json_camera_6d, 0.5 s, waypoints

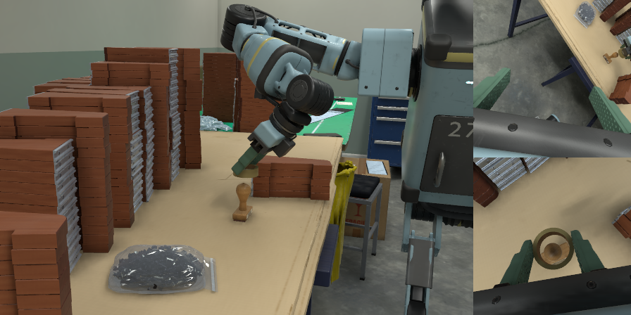R 18 16 1021, -59 65 47, 48 -19 86, 52. L 545 -92 719, -74 67 4, -41 -50 77, 110. Camera 373, 2 -97 -24
{"right": {"position": [0.018, 0.016, 1.021], "rotation": [-0.651, -0.733, 0.199, 0.475, -0.189, 0.859], "gripper": 0.052}, "left": {"position": [0.545, -0.092, 0.719], "rotation": [-0.531, -0.552, -0.642, -0.408, -0.498, 0.765], "gripper": 0.110}}

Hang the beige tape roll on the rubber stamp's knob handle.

{"right": {"position": [0.013, 0.053, 1.023], "rotation": [-0.651, -0.733, 0.199, 0.475, -0.189, 0.859], "gripper": 0.047}, "left": {"position": [0.544, -0.092, 0.719], "rotation": [-0.531, -0.552, -0.643, -0.408, -0.498, 0.765], "gripper": 0.110}}
